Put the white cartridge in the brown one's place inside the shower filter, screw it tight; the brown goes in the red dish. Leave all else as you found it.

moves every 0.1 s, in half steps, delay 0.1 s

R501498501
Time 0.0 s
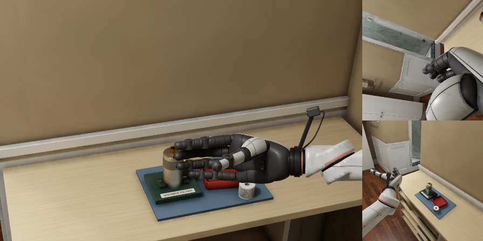C531 R513675513411490456455532583136t521485675i530648677m506649678r482650673l460647646e667650454

B501504500
B504515500
B509529500
B513542500
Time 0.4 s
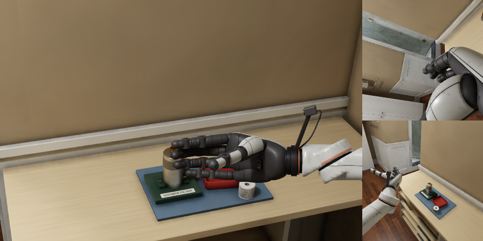C531 R508675514411490456455532583136t521484675i530648677m506649678r482650673l460647646e660650455

B515551500
B516556500
B516555500
B515551500
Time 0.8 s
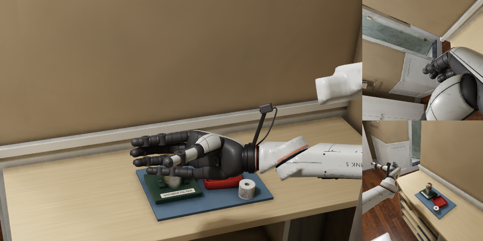C531 R483675516411490456455532583136t521484675i530648677m506649678r482650673l460647646e637650457

B512542500
B508529500
R508498500 B504515500
hold
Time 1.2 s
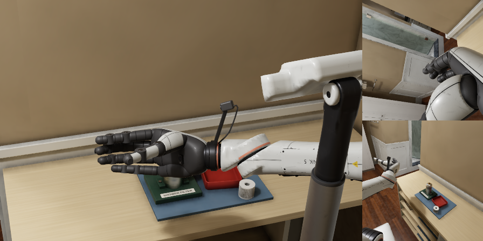C531 R468676517411490456455532583136t521484675i530648677m506649678r482650673l460647646e622650458

R506498500
hold
hold
hold
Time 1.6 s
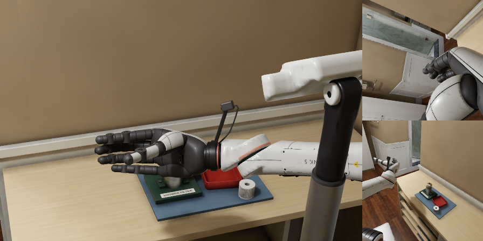C531 R469675517411490456455532583136t521484675i530648677m506649678r482650673l460647646e623650458

hold
R503500503499500499500
R509508514497506492500t500506501i500494501m500494500r500494500l500496502
R514514526495512482500t500511501i500489501m500488500r500488500l500492504
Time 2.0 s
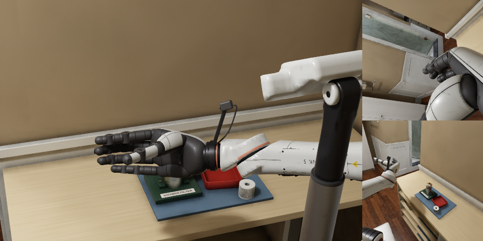C531 R470677519409493459459536584135t521489676i530644678m506645678r482645673l460644647e623650457

R515514531495514479500t500511501i500488500m500488500r500488500l500493504
R512514531494514480500t500512500i500489500m500488500r500488500
R512516531494512480500t500512500i500488500m500488500r500488500l501495502
R511514529495512482500t500512500i500488500m500488500r500488500l501493503
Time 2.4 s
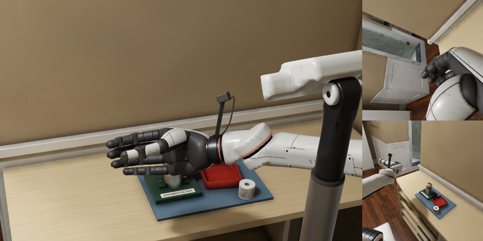C531 R472681525406504467472544585106t521503677i530629678m506630678r482630673l460637651e625651456

R511514529495512482500t500506500i500497500m500495500r500494500l500494503
R512514528494512480500t500508500i500497500m500498500r500495500l500491503
R512514531494514480500t500499500i500499500m500499500r500499500l500495502
R512516531495514479500t500503500i500495500m500495500r500496500l500501500
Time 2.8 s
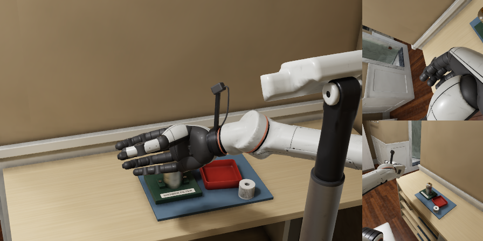C531 R475685532404517476489552585091t521511677i530623678m506624678r482623673l461626655e624651456

R511518529494512480500t499500500i500499500m500499500l499499499
R513518534494514478500t500515500i500493500m500497500l500496500
R513522539492518473500t500501500i500498500m500498500l500501500
R516526545492520471500t501506500i500495500m500496500l499502498
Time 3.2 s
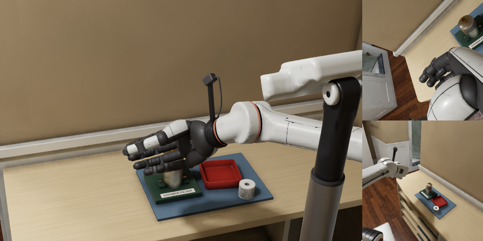C531 R477689539406531485505556582079t521519677i530617678m506620678r482620673l462620657e621649459

R518532555489522465500t500495500i500502500m500499500l499504498
R518536563487526458500l498504498
R520538570486530454500l500501500
R520540573485532451500
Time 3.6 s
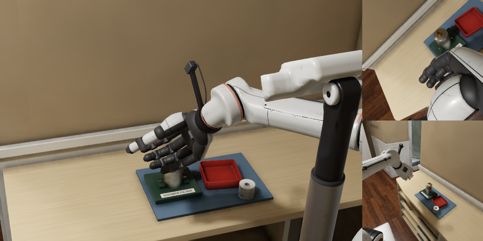C531 R482698553417556498537558573083t521515677i530619678m506619678r482620673l460625655e609644468

R518542572487532452500
R517544573486532454500l500499500
R517544573486530454500
R515544572486528454500
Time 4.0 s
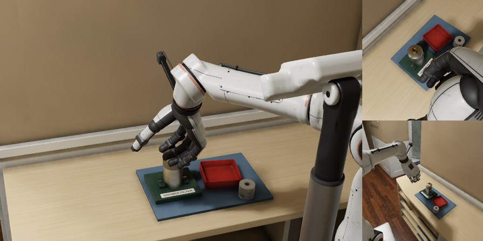C531 R488708570442581507570546554084t521514677i530619678m506619678r482620673l461623655e588641483

R514542567486528457500
R512542563486526459500
R514542562487526461500
R513540559489524462500
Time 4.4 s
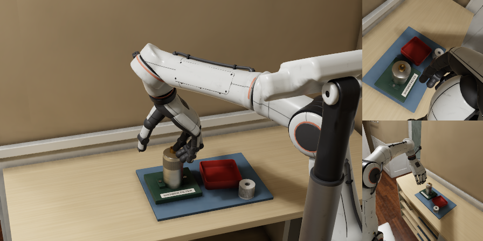C531 R493717585471596507591525534084t521514677i530619678m506619678r482620673l461623655e564648501

R513538556489522465500
R510536551489520468500
R510532542490518472500
R505524530492512482500
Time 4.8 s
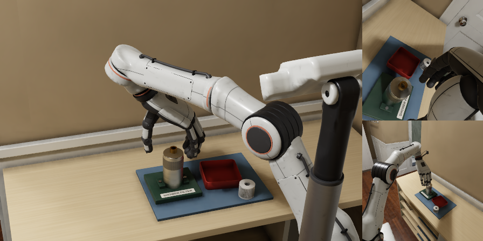C531 R497724596496600502598504517084t521514677i530619678m506619678r482620673l461623655e547663518

R503514514495506490500
hold
hold
hold
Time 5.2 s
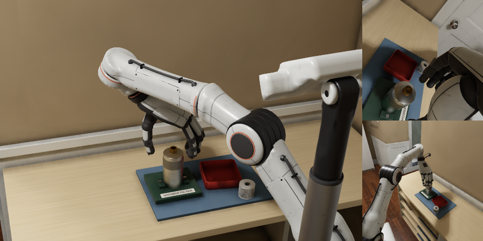C531 R497726598500600500599500514084t521514677i530619678m506619678r482620673l461623655e543668521

hold
hold
R504496496
hold
hold
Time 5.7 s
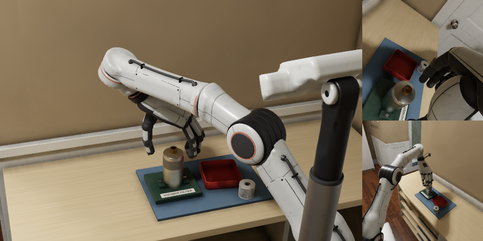C531 R497726597500600500599500514084t521514677i530619678m506619678r482620673l461623655e544667521

hold
R508500512500502500500t500501500i500499500m500498500r500498500l500499500
R511502529501504501500t500502500m500499500r500496500l500496500
R513520536500506503500t501514499i500493500m500496500
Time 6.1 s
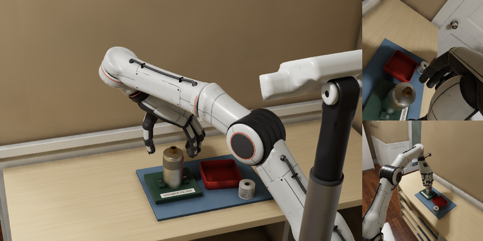C531 R498726601500600500599500513082t521515677i530618678m506618678r482618673l461621655e543669523

R511540532499506501500t500503500i500497500m500497500
R508552521t500510499i500493499m500495499
R503550506t499495500i500501500m500499500
R503536497
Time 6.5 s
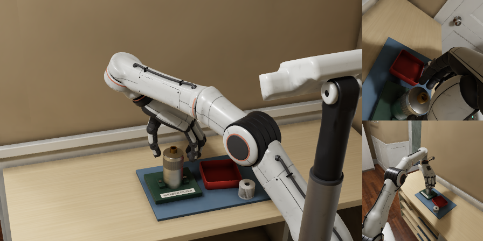C531 R499737606500600499599500510068t522524676i530612678m506614677r482616673l461619655e542673527

R503522497
R501510499m500501500
hold
hold
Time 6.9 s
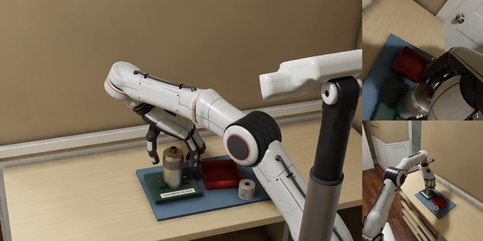C531 R499740606500600500599500510076t521518676i530615678m506615678r482616673l461619655e542673526

R503496497
hold
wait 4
Rt501505500i500495500m500495500r500495500l500496500
hold
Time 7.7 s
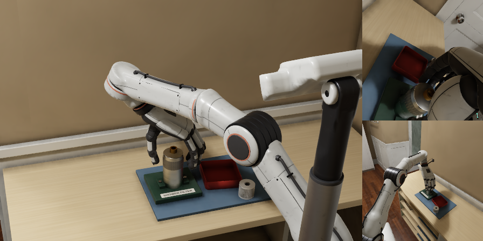C531 R499740605500600500599500510074t521519677i530614678m506614678r482615673l461618655e542672526

Rt500505500i500495500m500495500r500495500l500496500
Rt500504500i500495500m500495500r500495500l500496500
Rt500504500i500495500m500495500r500495500l500496500
Ri500495500m500495500r500495500l500496500
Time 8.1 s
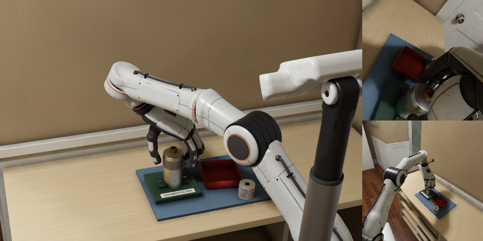C531 R499740605500600500599500510060t521525677i530607678m506607678r482608673l461612655e542672526

Rt500504500i500495500m500495500r500495500l500496500
Rt500504500i500499500m500495500r500495500l500496500
Rt500504500m500495500r500495500l500495500
Rt500504500m499500500r500495500l500495500
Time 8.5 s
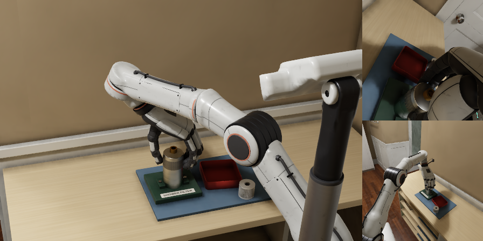C531 R499740605500600500599500510053t521529677i530605678m506602678r482601673l461606655e542672526

Rt501511498i500492499m500497499l500494500
Rt502524495i500485497m500493498
Rt503534490i499479495m501489496
R504496498
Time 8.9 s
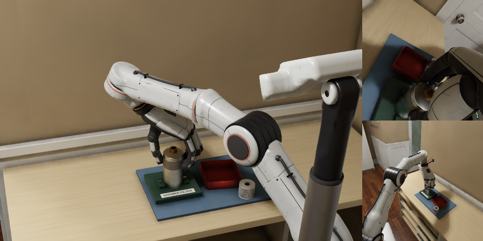C531 R499740605500600500599500510049t522532676i530603678m506601678r482598673l461601655e542672526

R504498498500498500500t503534490i499479495m501488496r500498500l500498500
R504502498501494501500m500488497
R504506498501488501500
R503506500500478500500t502534491
R503506500500462500500
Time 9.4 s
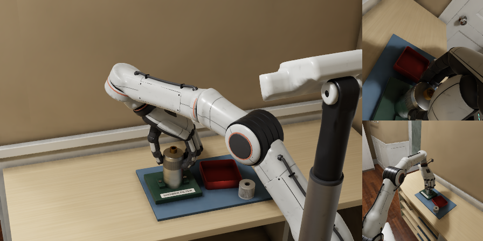C531 R499740605499600500599501517048t524532676i530603678m505601678r483596673l461599655e544669524

R503506500500446500500t499534490i500478495
R501506499500432500500
R500506500500416500500
R501506499501412501500
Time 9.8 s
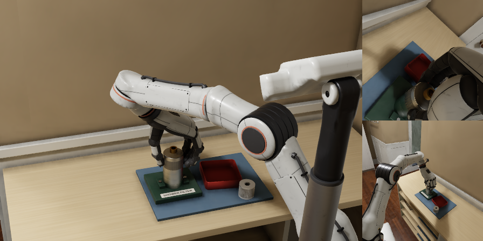C531 R499740605500600499578500563048t522532676i530603678m505601678r483596673l461599655e553658514

R501506499501406501500
R501506496501408501500
R501504496501412501500
R501504496500416503500
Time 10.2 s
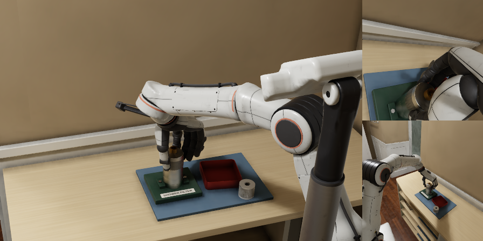C531 R499740605501600500528500596048t521532676i530603678m505601678r483596673l461599655e568647503

R501504496500422503500
R501504496500436503500
R501504496500450503500
R501504496499456501500
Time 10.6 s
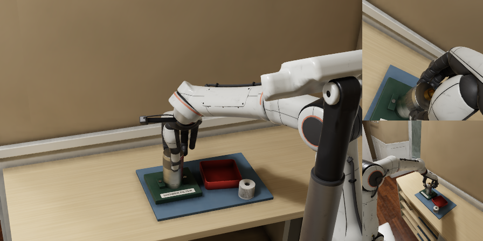C531 R499740605501600500475500597049t520532676i530602678m505601678r483596673l461599655e576645499

R501504496499456501500
R503502497497456503500
R503502497497458503500
R500502497499458501500
